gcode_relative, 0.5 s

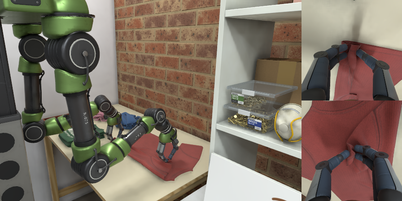R 510 -183 32, 0 0 -100, -98 18 0, 11, tips 0 -14 143, 12 14 145, -12 14 145. L 430 169 31, 0 -1 -100, 99 13 0, 21, tips 0 20 146, 12 -19 147, -12 -19 146. Base. Camera -162 -878 587, 61 75 -27, 77 -63 0

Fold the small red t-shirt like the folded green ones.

T1 G91 G1 X10.1 Y0.0 Z11.4 A0.2 B0.5 C0.0 S13.7
T1 M100 (thumb) 0.0 -3.9 2.7
T1 M100 (index) 0.0 1.7 1.7
T1 M100 (middle) 0.0 2.1 0.9
T2 G91 G1 X9.3 Y0.4 Z12.6 A0.5 B-0.1 C0.0 S21.1
